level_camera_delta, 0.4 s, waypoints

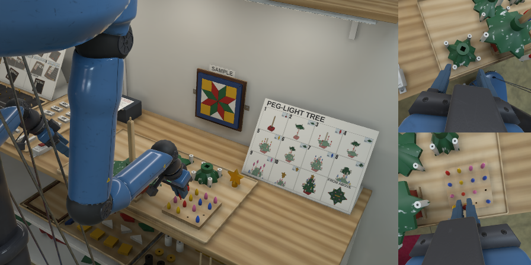R -22 886 1084, 22 91 34, 84 0 -53, 12. L -435 848 1264, 52 81 28, 47 0 -88, 62. Base. Camera 989, 2 52 85, 100 -4 0

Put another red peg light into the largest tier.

R445461557500500501488 L500500500 B500500500
